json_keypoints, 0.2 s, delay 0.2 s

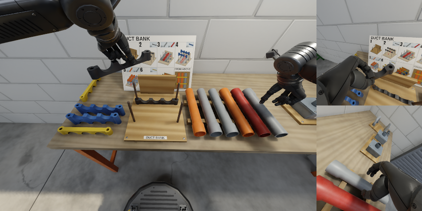R 501 -500 96, 0 7 -100, -1 -100 -7, 49, tips 15 15 124, 23 79 125, 6 79 125, -10 40 66, -22 39 60. L 545 107 269, 28 -34 -90, -76 -65 1, 13, tips 14 -33 126, 20 -61 127, 5 -61 125, -10 -40 66, -21 -39 60. Base. Head 1 39. Camera 168 0 448, 65 1 -76, 1 -100 0
{"right": {"points": [501.2, -507.9, 216.1, 501.6, -465.1, 98.8, 501.3, -534.2, 94.0], "thumb": [15.1, 14.6, 124.4], "index": [23.5, 78.6, 125.3], "middle": [6.3, 79.1, 125.2], "ring": [-10.1, 40.3, 65.8], "little": [-21.6, 39.0, 59.8]}, "left": {"points": [510.8, 147.9, 376.9, 532.2, 96.6, 269.2, 557.2, 117.9, 269.1], "thumb": [14.3, -33.2, 125.5], "index": [20.4, -61.3, 126.9], "middle": [4.6, -61.0, 124.9], "ring": [-9.9, -40.3, 65.9], "little": [-21.2, -39.3, 59.7]}, "base": [0.0, 0.0, 0.000], "head": [0.015, 0.675]}

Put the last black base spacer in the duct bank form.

{"right": {"points": [501.4, -507.9, 216.4, 501.8, -465.1, 99.1, 501.5, -534.1, 94.3], "thumb": [15.2, 14.4, 124.4], "index": [23.5, 78.3, 125.3], "middle": [6.2, 79.4, 125.4], "ring": [-10.2, 40.3, 65.7], "little": [-21.1, 39.7, 59.5]}, "left": {"points": [467.1, 90.9, 389.5, 477.2, 37.3, 282.2, 495.9, 44.8, 282.1], "thumb": [14.4, -52.0, 119.5], "index": [20.1, -53.4, 124.7], "middle": [4.5, -52.0, 121.0], "ring": [-9.9, -40.4, 66.0], "little": [-21.0, -39.3, 59.8]}, "base": [-0.2, 0.1, 0.000], "head": [0.013, 0.673]}
